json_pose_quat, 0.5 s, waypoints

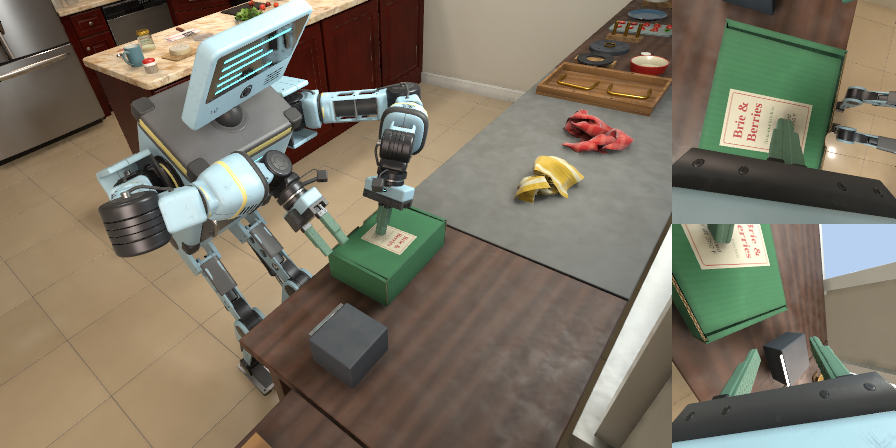R 517 -61 162, 76 2 -65, 65 2 76, 70. L 524 96 96, 2 -38 -93, -100 -2 -2, 0. Base. Camera 1038 -546 803, -56 53 -64, 75 66 -10
{"right": {"position": [0.517, -0.061, 0.162], "rotation": [0.292, 0.632, 0.653, 0.298], "gripper": 0.070}, "left": {"position": [0.524, 0.096, 0.096], "rotation": [0.128, 0.699, -0.689, 0.143], "gripper": 0.000}, "base": [0.000, 0.000, 0.000]}

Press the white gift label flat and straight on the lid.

{"right": {"position": [0.517, -0.061, 0.161]}, "left": {"position": [0.509, 0.095, 0.101], "rotation": [0.130, 0.699, -0.689, 0.140]}}
